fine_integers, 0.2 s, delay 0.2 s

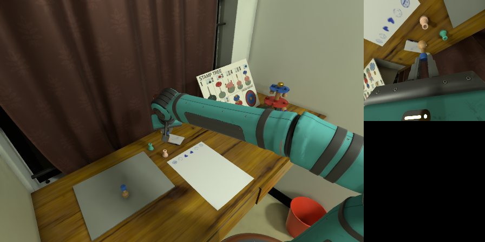R 588 -109 127, 40 -33 -85, 64 77 1, 17. Camera 119 359 617, 52 -64 -56, -79 -61 -4
58826,-10934,12724,8947,24525,-2455,1708

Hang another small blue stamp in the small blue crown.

52965,-21783,14184,11090,23749,-3223,10
